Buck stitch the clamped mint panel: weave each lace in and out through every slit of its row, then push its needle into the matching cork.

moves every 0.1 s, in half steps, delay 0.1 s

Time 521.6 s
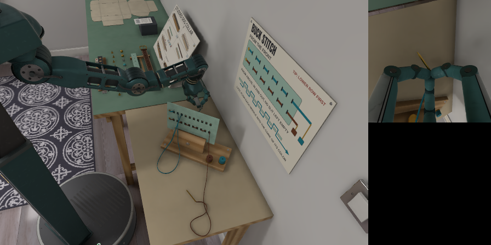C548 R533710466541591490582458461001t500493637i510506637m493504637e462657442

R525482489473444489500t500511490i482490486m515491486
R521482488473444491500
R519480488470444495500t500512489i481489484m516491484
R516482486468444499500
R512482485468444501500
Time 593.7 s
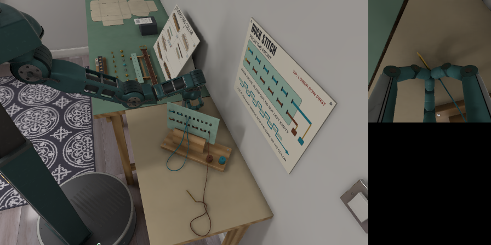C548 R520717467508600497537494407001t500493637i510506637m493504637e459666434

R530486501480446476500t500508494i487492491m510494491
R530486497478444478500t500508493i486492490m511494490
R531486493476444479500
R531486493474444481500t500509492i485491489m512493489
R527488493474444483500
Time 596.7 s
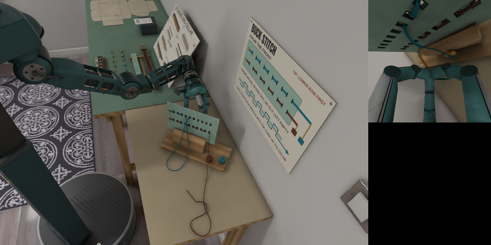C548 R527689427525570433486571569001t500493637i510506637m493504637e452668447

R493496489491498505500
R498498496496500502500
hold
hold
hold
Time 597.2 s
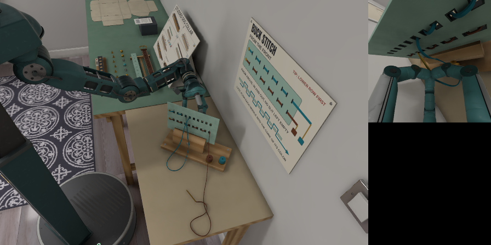C548 R525687424523565427481576562001t500493637i510506637m493504637e451671446

hold
R499494492
R500490484502498502500
R498488484
R495490487
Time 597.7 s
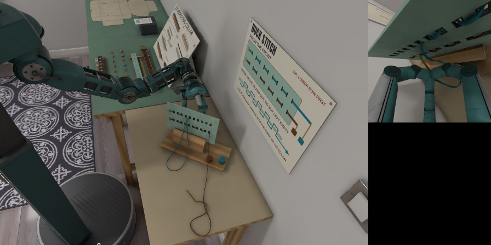C548 R525686422522566428479575562001t500493637i510506637m493504637e450671445

R495490489
R495490489
R495490489498500500500
R495490487496500502500
R496490485496500502500
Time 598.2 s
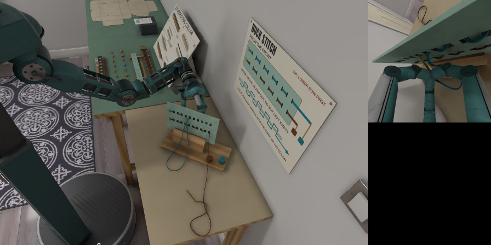C548 R524683419523565428479576562000t500494637i510506637m493504637e449674444

R495490487494500501500
R495494489494500501500
R497498492492500503500
R498500496489500505500
R498502496487500507500
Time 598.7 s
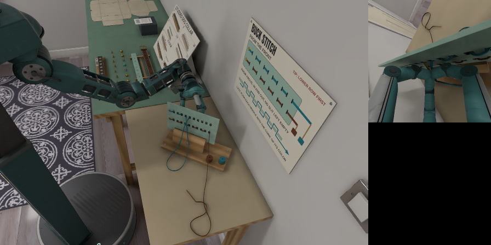C548 R523681417521561423478579557000t500494637i510506637m493504637e449675443

R498504496487500507500
R500504498489500505500
hold
hold
hold
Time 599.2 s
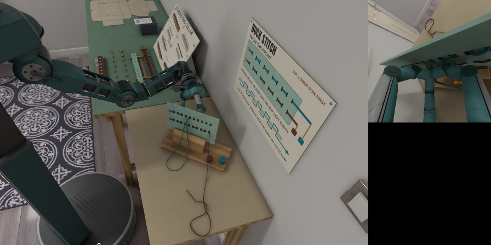C548 R523682416519555419475583550000t500494637i510506637m493504637e449675443

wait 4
Rt500509492i484491489m512493489
Rt500507494i487493492m510495492
R500506496t500505496i489494494m507496494
R502510498t500504496i491495495m506497495
R504514500t500503497i492496496m504497496
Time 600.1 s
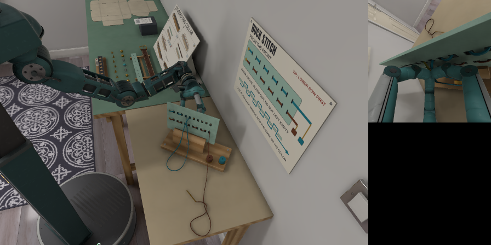C548 R523682416519555419475583550001t500493637i510506637m493504637e449675443

R506518505t500502498i493496497m504498497
R507522509i494496498m503498498
R507528511i494497498
R508532515m502499498
R508532515t500502499i495497499
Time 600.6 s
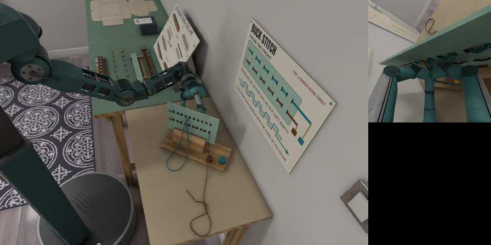C548 R523682417519555418476583550001t500493637i510506636m493504637e450673444

hold
Rm501499499
Rt500502499
hold
hold
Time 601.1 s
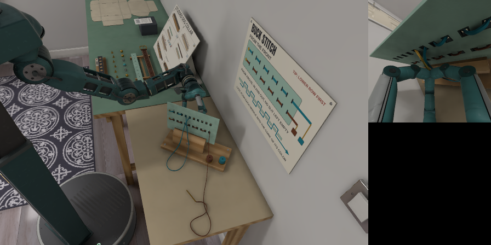C548 R524686419519555419474583550000t500493637i508504637m493504636e450672445

hold
hold
hold
R498490500t500502499i497498498m503498499
R498478500t500504497i494497495m505497496
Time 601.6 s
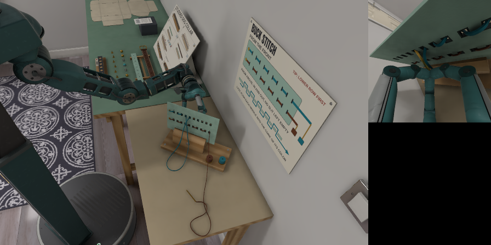C548 R524686419519555419474583550000t500493637i508504637m493504636e450672445

R498472498t500505497i493496495m506496496
R497474494t500503498i495497497m504498497
R495478491i496498497m503498498
R495484493
R497488494
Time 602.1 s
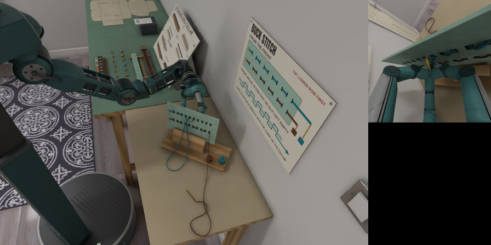C548 R523680418519555419474583550000t500493637i507504637m493504636e450673444

R497490494
R497490494m504498497
R496490496i495497497
R496492496
R498492496t500504497
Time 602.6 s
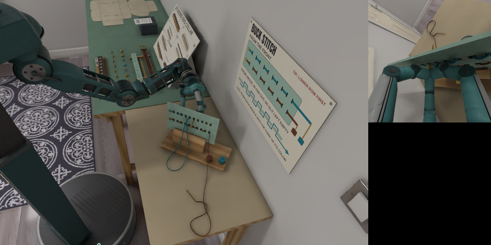C548 R522677416519555419474583550000t500493637i507504637m493504636e449674444

R498490496i495497496
R498490496
R498494498m505497497
hold
Rt500505497i494497496m505497496
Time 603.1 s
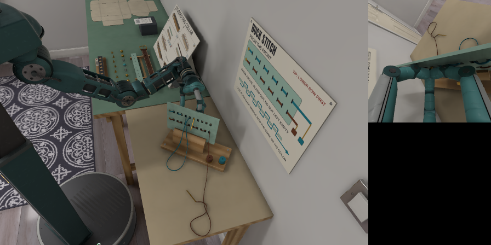C548 R522675416519555419474583550000t500493637i507504637m493504636e449674443

Rt500505496i493496495m506497495
hold
Rt500502497i496498496m503498497
Rt500496499i502501498m497502499
Rt500492500i507504500m493504500
